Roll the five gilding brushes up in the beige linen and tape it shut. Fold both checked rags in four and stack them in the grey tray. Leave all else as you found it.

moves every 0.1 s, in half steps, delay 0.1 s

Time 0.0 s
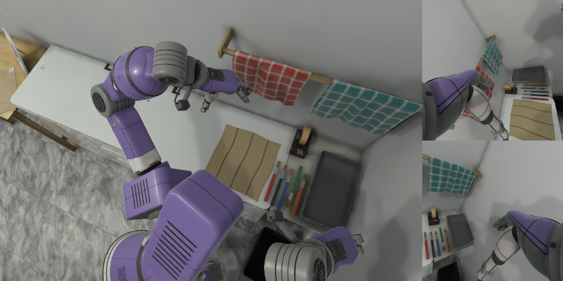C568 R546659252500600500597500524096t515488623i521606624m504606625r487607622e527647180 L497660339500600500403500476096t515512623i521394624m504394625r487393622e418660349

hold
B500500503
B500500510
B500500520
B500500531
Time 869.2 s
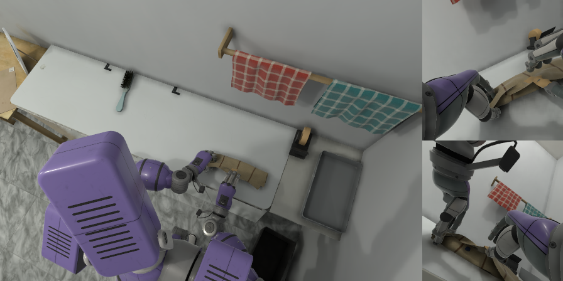C568 R499776318535548580520412544016t514531625i521562625m504562625r487563622e518749210 L478787335530594515461527412018t515471624i521437625m504440625r487439622e381731318

L501502504506500499500t500497501i500504501m500505500r500505500
Rt501500500 L503502504508500497500t500497501i500505500m500505500r500505500
L503502504506500497500t500497500i500507499m500505499r500505500
Rt501501499 L503502504506500497500t500495500i500507500m500506500r500505500
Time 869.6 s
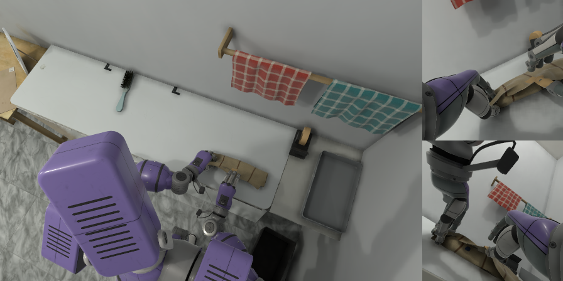C568 R499776318535548580520412544017t515531625i521562625m504562625r487563622e518749210 L479787336531593519462531413009t515467624i521442626m504445626r487444622e381732318

L503502504506500497500t499495500i500506500m500505500r500506500
L500502502506500497500i500506499m500505500r500506500
L500500500t500495500i500507498m500505500
L500502500t500494499
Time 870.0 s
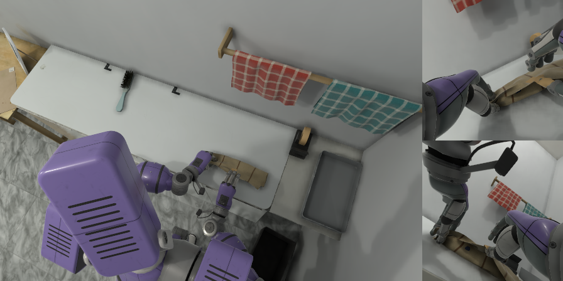C568 R499776318535548580520412544016t515532624i521562625m504562625r487563622e518749210 L479787337533592523462535414000t515463625i521448626m504450626r487451622e381733317

Li500504498m500503498
Rt500500501 Lt501488496i499508497m501505497
Lt501483494i499510496m501506496
Rt499500501 Lt501482494i498511496m501507497
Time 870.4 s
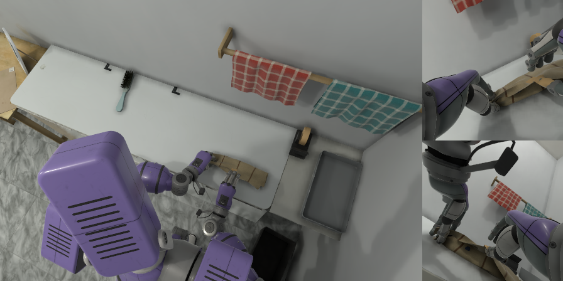C568 R499776318535548580520412544016t515531624i521562625m504562625r487563622e518749210 L479787337533592523462535414000t516463625i522448626m504451626r487453622e381733316

hold
hold
hold
hold
L500498502496500503500
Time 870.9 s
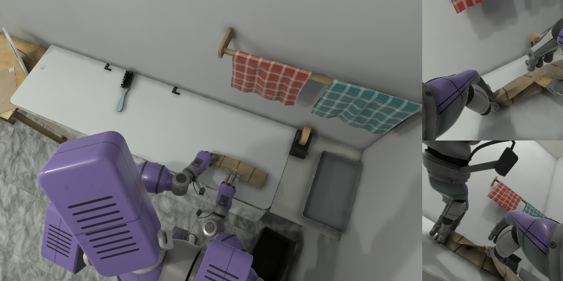C568 R499776318535548580520412544016t515531625i521562625m504562625r487563622e518749210 L479787337533592523462535414000t515462625i520448626m504451627r487453622e381733316

Rt500500499 L500496502494500503500i500512496
R502498502 L501490504492500503500
R503496504 L501486504489500506500t501487496i500509497m500505497
R501494504498502500500 L503484506487500506500t500490497i499507498m500504498
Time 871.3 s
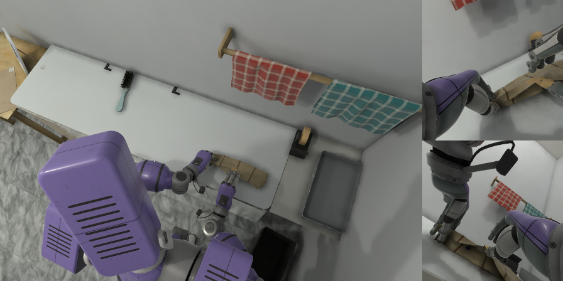C568 R499776318535548580520412544016t515532624i521562625m504562625r487563622e518749210 L479785337531593518461530413000t516463625i522449626m504451627r487453622e381731319

R501494504t501499500 L503486506487500506500
R501494504500500500500 L501486506485500507500m501504498
L501486506483500507500
R501496504 L503486504483500509500
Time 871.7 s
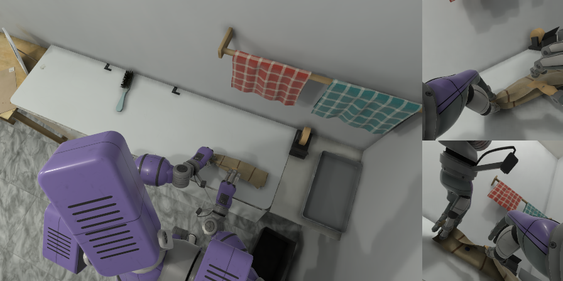C568 R499775319535549580520413545017t515531624i521562625m504562625r487563622e518749210 L479782338526596508460518410000t516464625i521450626m504451626r487453622e382728322

R501494504502500500500 L503486506483500509500
R501494504 L503488508483500509500
R501494504502500498500t500501501 L503490508485500509500e514478522
R503494506t499501501 L503490508485500509500
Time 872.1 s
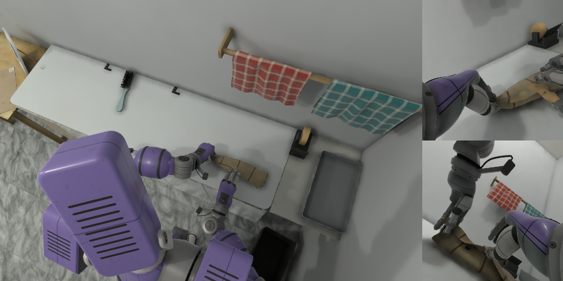C568 R499774320536548580520412544017t516530624i521562625m504562625r487563622e518749211 L479780339520598495460504409000t516464625i521450626m504451626r487453622e385724326

R503496506 L503492508483500509500t500488497
R501498506 L503494506483502509500t500489497
R501496506502500500500 L503494508483502509500
Rt500501499 L502496510483500509500
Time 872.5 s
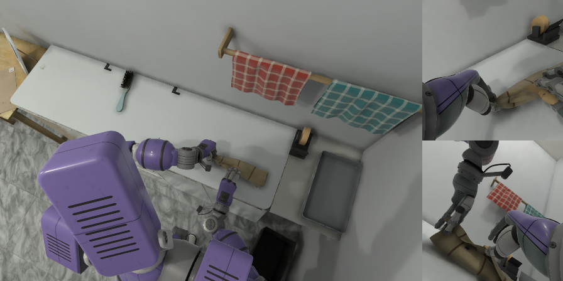C568 R500773321536547580519412543016t515531625i521562625m504562625r487563622e518749212 L480778340513598483459490409000t516464626i521450626m504451626r487453622e388720330

R503498504 L503496508483500509500
R503498506t500500499 L503496508483500509500
R501498506502500500500 L504498510483500509500
R501498506 L503500508487500506500
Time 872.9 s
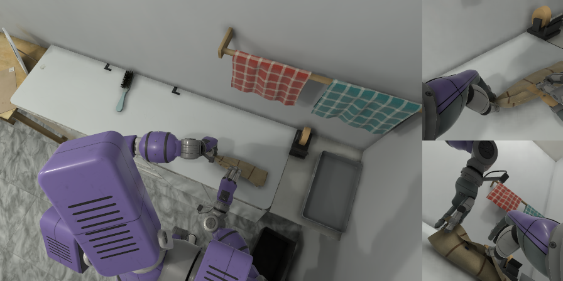C568 R500772322536547581519412543015t515532624i521562625m504562625r487563622e518749212 L480777341507596472460477411000t516464626i521450626m504451626r487453622e391719331

R501498504 L503498506491500506500
hold
hold
hold
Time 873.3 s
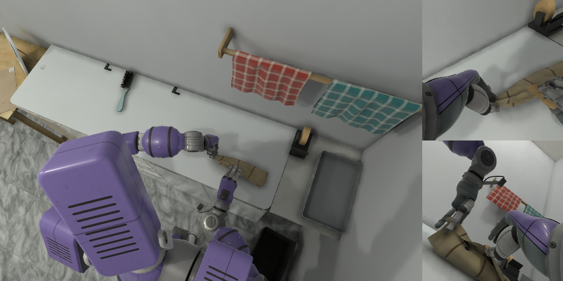C568 R500772323536546581519411542016t515531624i521562625m504562625r487563622e518749213 L481777342503594465461469413000t516464626i521450626m504451626r487453622e394718332

Rt500500501
L500500500498500500500
R500498502 L500498500496500501500
L501494504492500503500
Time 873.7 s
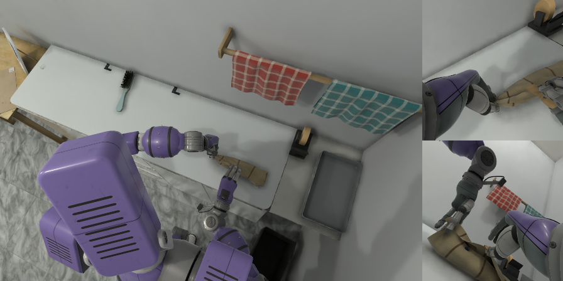C568 R500772323536546581519411542016t515531625i521562625m504562625r487563622e518749213 L481777342503593464461468414000t516464626i521450626m504451626r487453622e394717332

R501496504 L501490506491500506500
R501496504 L503490508489500508500
R501496504 L503492508485500509500
R501498506t500499499 L503492508483502509500
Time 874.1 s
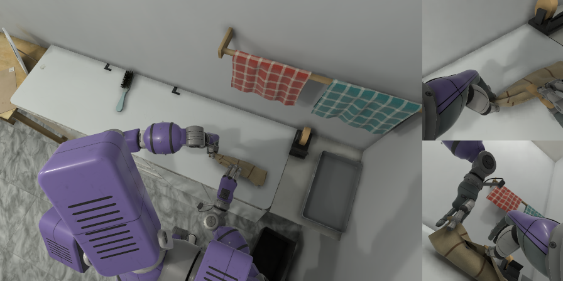C568 R500771324536546581519411542016t515531625i521562625m504562625r487563622e518749214 L481775343499590457463459416000t516464626i521450626m504451626r487453622e397716334

R501498508 L504494510485502509500
R503498506 L504498513485500509500
R503498506 L506500513485500509500
R501500506t501500500 L506500513485502509500
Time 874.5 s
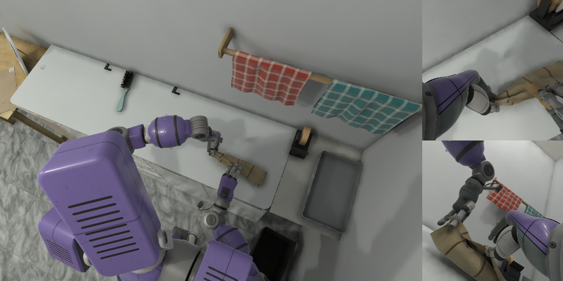C568 R501770325536546581519411542017t515531624i521562625m504562625r487563622e518749214 L481774344493585447465449422000t516464626i521450626m504451626r487453622e402714335

R501500508 L506502513485502509500
R501500508t501501500 L506504513485500507500
R503502506t500501500 L506504511485500507500
R503502506 L504506510487500506500
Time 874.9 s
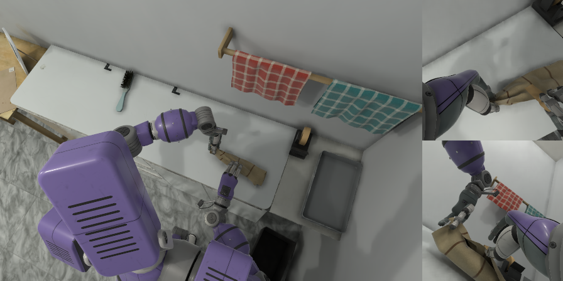C568 R501770326536546581519411542017t516531624i521562625m504562625r487563622e518750215 L483774347488577438468438429000t516464626i521450626m504451626r487453622e409713335

R501502506 L504508510489500506500
R501502506 L503510508491500506500
R501502504 L503508506492500503500
R500502502t499501501
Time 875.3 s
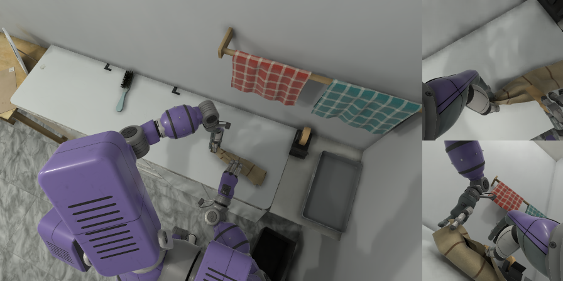C568 R502771328536546581519411542016t516531624i521562625m504562625r487563622e518750217 L484776349484570430471429435000t516464626i521450626m504451626r487453622e417713334

L500502502498500500500
hold
hold
hold
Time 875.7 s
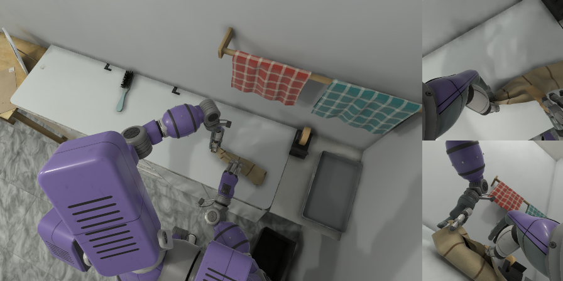C568 R502771328536546581519411542015t515532625i521562625m504562625r487563622e518750217 L484776349484569429472428437000t516464626i521450626m504451626r487453622e418713334

Rt500499500
Rt500499499
hold
hold
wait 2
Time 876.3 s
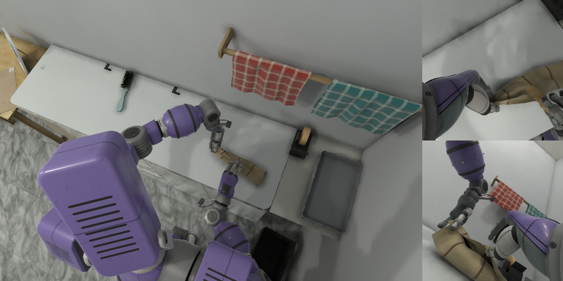C568 R502771328536546581519411542016t515531624i521562625m504562625r487563622e518750217 L484776349484569429472428436000t516464626i521450626m504451626r487453622e418713334

R500500500502500498500 L500500502
R500502502 L501502506
R501502504 L503504508498500500500
R503502506 L506506509
R503504504 L506506511498500502500
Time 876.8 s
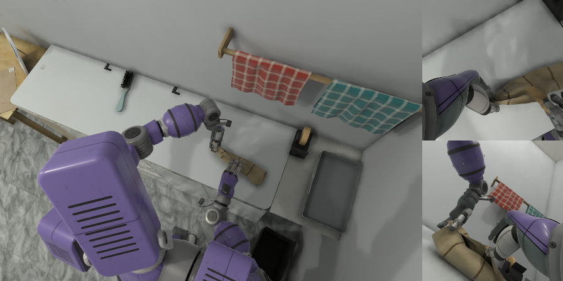C568 R502771329537545582518411541016t515531624i521562625m504562625r487563622e518750217 L484777350484568429472427437000t516464626i521450626m504451626r487453622e420712334

R501504504 L506506511
R501504504 L504508510
L504508510502500500500
R500504502t500500501 L505508507
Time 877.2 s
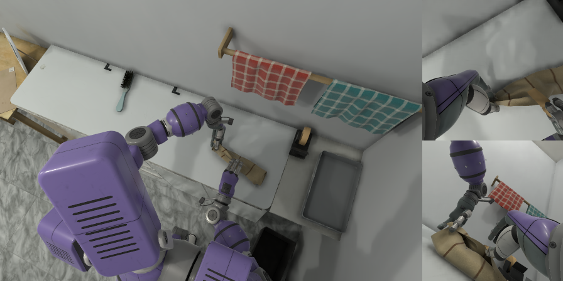C568 R502772329537545581518411541016t515531624i521562625m504562625r487563622e517750218 L485779352483568428472427438000t516464626i521450626m504451626r487453622e424712333

R500504502 L505510507502500500500
R502504502 L503510508502500500500
R502504502 L503510508504500499500
R500506502 L503510508
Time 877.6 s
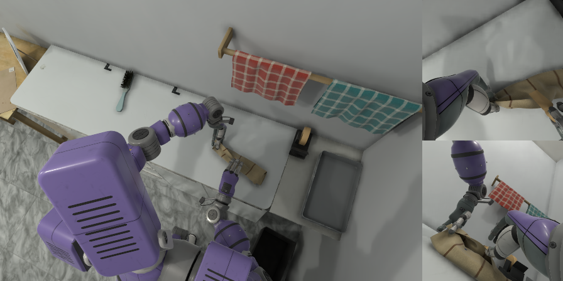C568 R502773330537545581518411541016t515531625i521562625m504562625r487563622e517750219 L486781354483569429472428437000t516464626i521450626m504451626r487453622e426712332

R498506502 L505512505502500498500
R500504500t501501499 L503510504
L502506502502500500500
R500502500
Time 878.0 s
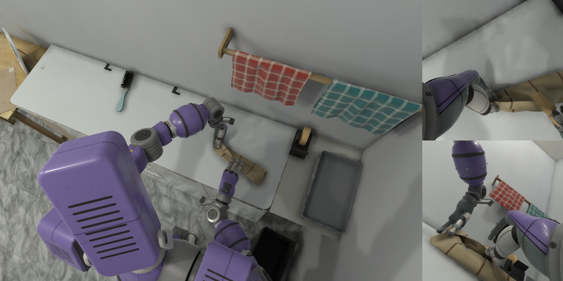C568 R502774330537545582518411541016t515531625i521562625m504562625r487563622e517751219 L487783355484570430471429436000t516464626i521450626m504451626r487453622e428712331

hold
Rt499499500
hold
hold
L500498500
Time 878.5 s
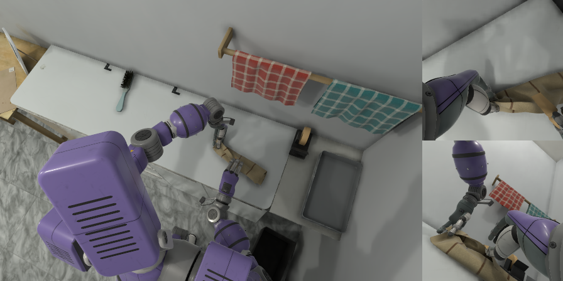C568 R502774330537545581518411541016t515531624i521562625m504562625r487563622e517751219 L487783355484570431472429435000t516464626i521450626m504451626r487453622e428712331

R500498500 L500494500
R500496500 L498490500
R500496502500498500500 L498488500
R500496502 L500486500
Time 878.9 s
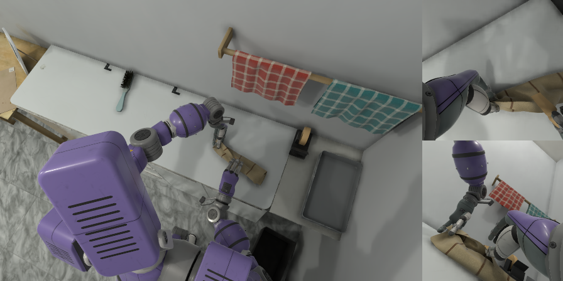C568 R502774330537545581518411541016t515531624i521562625m504562625r487563622e517751219 L487782355484570431472430435000t516464626i521450626m504451626r487453622e427712332

R500496502500500502500 L500486500
R500496500 L498486500498500500500e491490508
R500496500 L498486500e491490508
R500496500 L498486498e491494506
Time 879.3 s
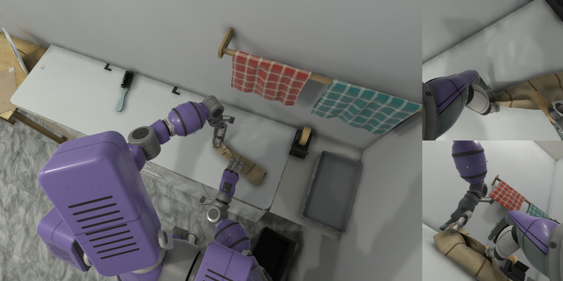C568 R502773330536545582518411541016t515531624i521562625m504562625r487563622e517751219 L487779355484570430472429435000t516464626i521450626m504451626r487453622e426711333

R500496502 L500486498e490494504
R500496500t500500501 L498486498e490496504
R498496500 L497486496e489496504
R498496500 L497486496e489496504
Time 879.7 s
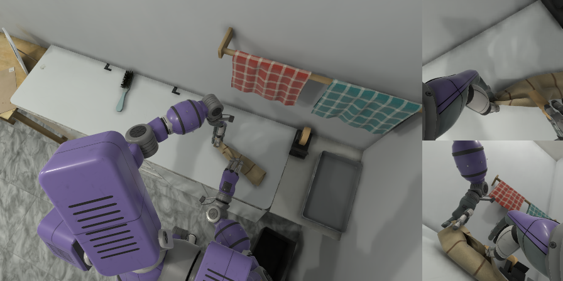C568 R502772331536545582518411541016t515531624i521562625m504562625r487563622e517751219 L486776355484570430472429435000t516464626i521450626m504451626r487453622e424710334

R500496502 L497488496e492498501
R500496502 L498490498e492498501
Rt500500499 L498494498e492498501
Le496498501
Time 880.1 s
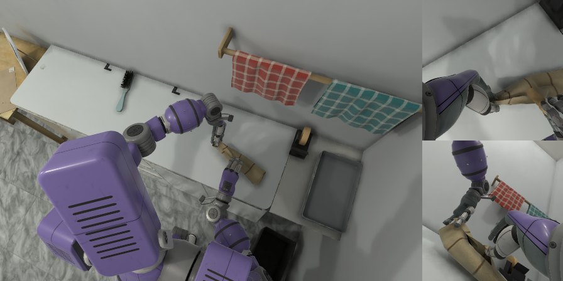C568 R502771331536545582518411541016t515531625i521562625m504562625r487563622e517751219 L486773354484570430472429435000t516464626i521450626m504451626r487453622e421709335

R500498500
L500498500
hold
hold
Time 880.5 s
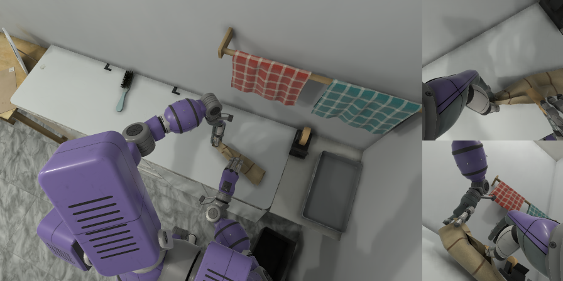C568 R502771331536545582518411541016t515531624i521562625m504562625r487563622e517750219 L485773354484570430472429436000t516464626i521450626m504451626r487453622e421709335

hold
hold
L500504500
R500502498 L500506498500500498500
R500504498 L500510498
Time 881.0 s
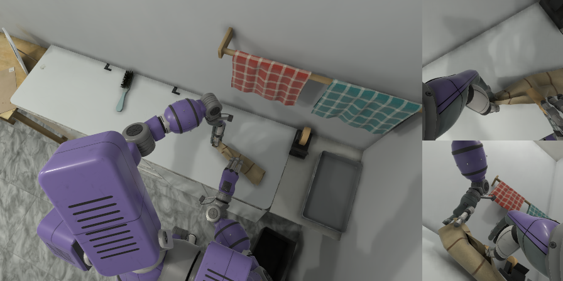C568 R502771331536545582518411541016t515531624i521562625m504562625r487563622e517750219 L485773354484570430471429436000t516464626i521450626m504451626r487453622e421709335

R500504500 L500512498
R500504500 L499514496
R500506498498500500500 L500512498
R498506498 L500512500
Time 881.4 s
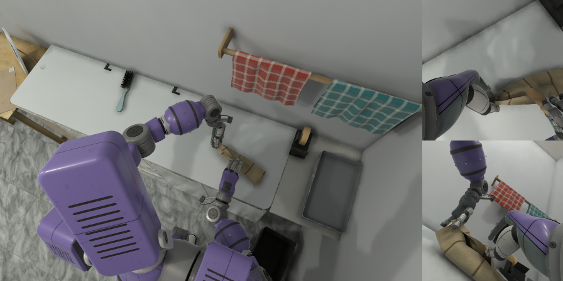C568 R502772331536545582518411541016t515531624i521562625m504562625r487563622e517750219 L485776353485570430471429436000t516464626i521450626m504451626r487453622e421710334

R500506498t500500501 L502512500
R500506498 L502514500
R500506498 L502514500
R498506498 L502514500502500500500
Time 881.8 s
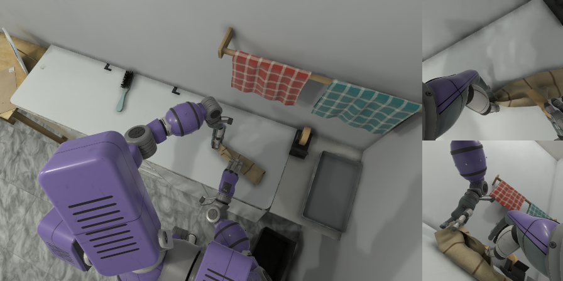C568 R502774330536546581519411542016t515531625i521562625m504562625r487563622e517751219 L486779353485570430471429436000t516464626i521450626m504451626r487453622e423712333

R498506498 L500512502
R500506498t500501499 L500510502
L502508500
R500502500
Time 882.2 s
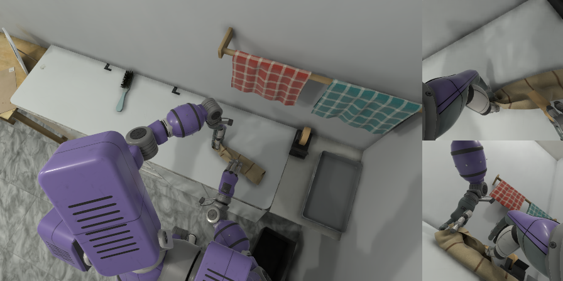C568 R502775330536546581519411542015t515532625i521562625m504562625r487563622e517751219 L486781354485570430471430435000t516464626i521450626m504451626r487453622e423712333

hold
Rt499499500 Lt500488496i499506498
hold
hold
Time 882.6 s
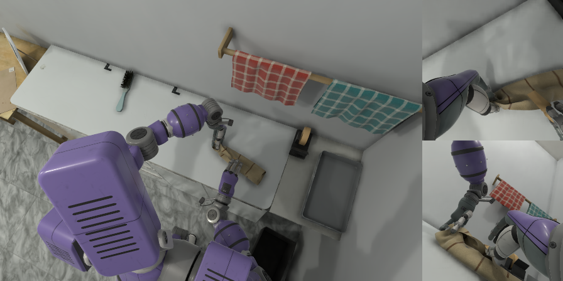C568 R502775330536546581519411542016t515532624i521562625m504562625r487563622e517751219 L486781353485570431471430435000t515464626i521450625m504451626r487453622e424712333

hold
hold
hold
hold
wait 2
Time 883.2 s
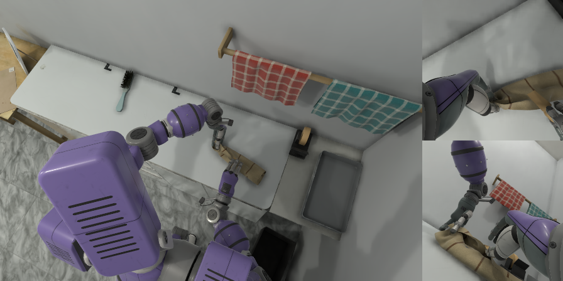C568 R502775330536546581519411542016t515531624i521562625m504562625r487563622e517751219 L486781354485570431471430435000t515464625i521450625m504451626r487453622e424712333

hold
Rt501500500
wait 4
Ri500499500m500499500r500499500
R500502498t500504500i500495500m500495500r500494500 Lt500488497
R499504496500502500500i500495500 L500500502t500489497
R497506496500504500500t499504500i500494500m500495500r500494500 L500498502i500505498
R495506497500506500500t499504500i500494500m500495500r500494500 L498496500
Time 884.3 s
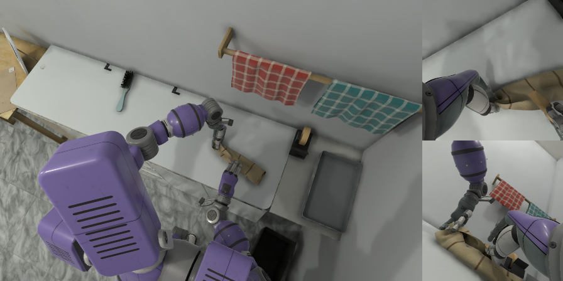C568 R501776329537546581519411542007t515535624i521557626m504557626r487557622e516751219 L486781354485570431471430435000t515464626i521450625m504451626r487453622e424712333

R495508495498506500500t500504500i500494500m500495500r500494500 L498496500
R495508495498506500500t500504500i500494499m500494499r500494500 L498498502
R497508494500506500500t500504500i500494499m500494500r500494499 L500498502
R497508494500506500500t500505500i500495499m500495500
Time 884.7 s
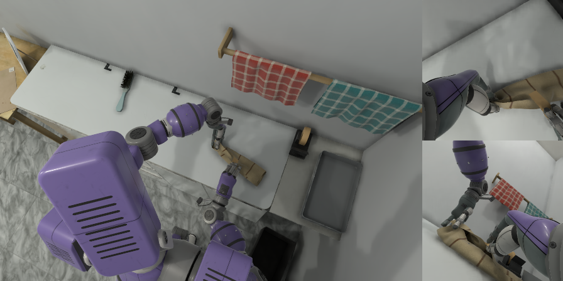C568 R501777328540546579521411541000t515538625i521551626m504551625r487551622e513752219 L486781354485570431471430435000t515464626i522451625m504451626r487453622e423712333

R497508494498504500500t500506500m500496500
R497508494496504501500t500507500
R497508494496506503500t500507499
R495508495496506503500t500508497i500495498m500497499
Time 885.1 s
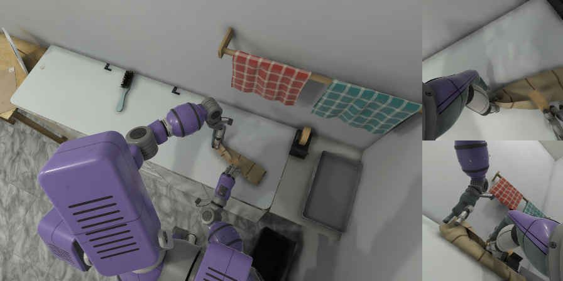C568 R500779327543548577523412542000t515540626i521551626m504548626r487547621e511752218 L486781354485570431471430435000t515464626i522451625m504451626r487453622e423712333

R495508495496504503500t501514496i499491497m500495498
R495508497496504501500t501518494i499490496m500495497
R497508496496506501500
R500510498496504503500
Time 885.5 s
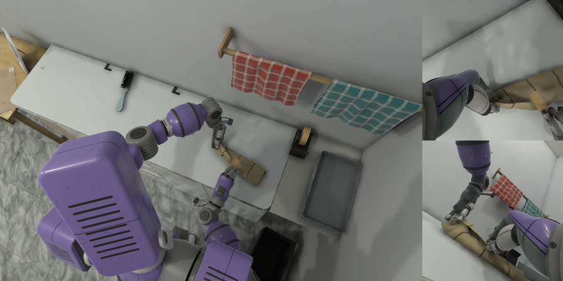C568 R499781326545551573526414544000t516541626i522551626m504547625r487547621e508753218 L486781354485570431471430435000t515464626i522451625m504451626r487453622e423712333

R500510500496502503500
R500510500496502503500
R500510500496502503500 Lt500489497
R500510500496502503500
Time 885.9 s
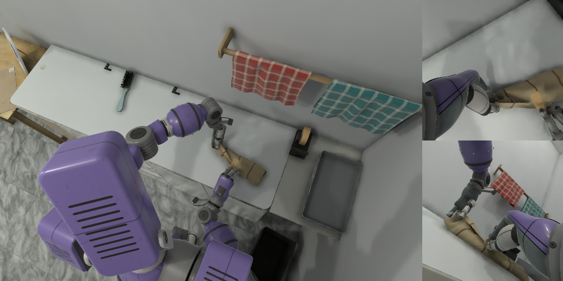C568 R499783325545554571529416545000t516541626i522551626m504547625r487547621e507753218 L486781354485570431471430435000t515464626i522451625m504451626r487453622e423712333

R500508500496502503500
hold
R500502500
hold
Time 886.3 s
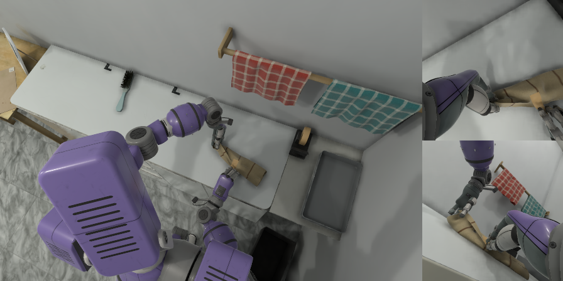C568 R499784325545555570530417547000t516542626i523551626m504547625r487547621e506754218 L486781354485570431471430435000t515464626i522451625m504451626r487453622e423712333

hold
hold
hold
hold
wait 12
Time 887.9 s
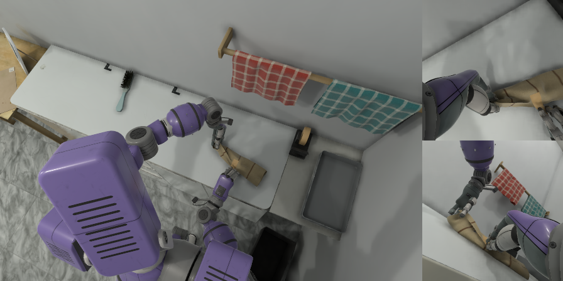C568 R499784325545555570530417547000t516542626i523551626m504547625r487547621e506754218 L486781354485570431471430435000t515464626i522451625m504451626r487453622e423712333

hold
hold
hold
hold
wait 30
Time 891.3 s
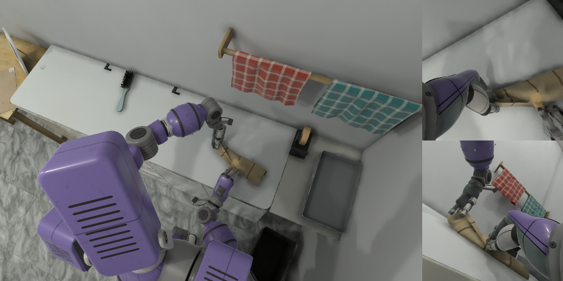C568 R499784325545555570530417547000t516542626i523551626m504547625r487547621e506754218 L486781354485570431471430435000t515464626i522451625m504451626r487453622e423712333

hold
hold
hold
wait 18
R500498502496500503500
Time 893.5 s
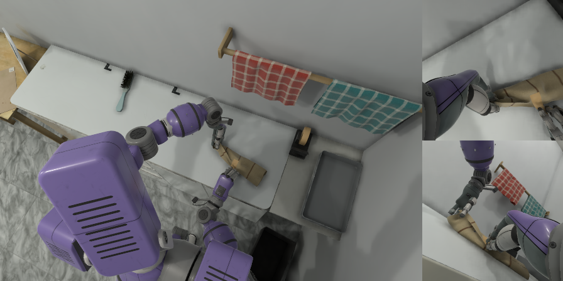C568 R499784325545555570530417547000t516542626i523551626m504547625r487547621e506754218 L486781354485570431471430435000t515464626i522451625m504451626r487453622e423712333

R503498504493502505500
R503496506489504508500
R501494506485502509500
R503494506485502509500
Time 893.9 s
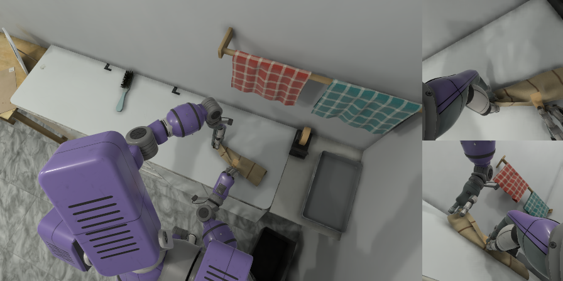C568 R500784326544562565534421551000t516542626i523551626m504547625r487547621e505754218 L486781354485570431471430435000t515464626i522451625m504451626r487453622e423712333

R503496506486504511500
R503498508486504511500
R503496508486502511500
R503496508486502511500
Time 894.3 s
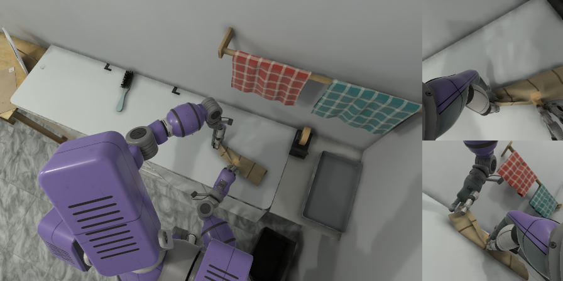C568 R500783328539573556542432560000t516542626i523551626m504547625r487547621e503754218 L486781354485570431471430435000t515464626i522451625m504451626r487453622e423712333

R503498508486502511500
R505500507486504511500
R505500507486504511500
R505500505486502511500
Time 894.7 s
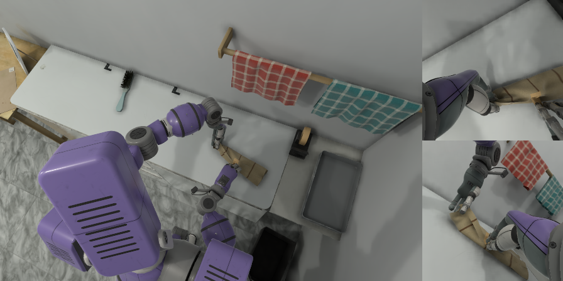C568 R501783329534582547549442566000t516542625i523551626m504547625r487547621e501754220 L486781354485570431471430435000t515464626i522451625m504451626r487453622e423712333

R505502505486502511500
R503502506486502511500
R503502506486502511500e503500520
R503502506486502511500
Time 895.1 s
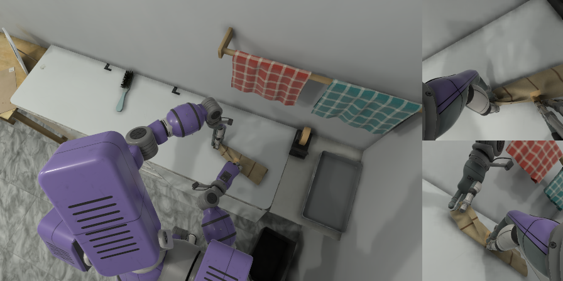C568 R501784329528589537554454571000t515542625i523552626m504547625r487547621e501755223 L486781354485570431471430435000t515464626i522451625m504451626r487453622e423712333

R503504506484502511500e514498524
R503506506484502511500e519498527
R503506506486502511500
R501508504488500510500e509500519
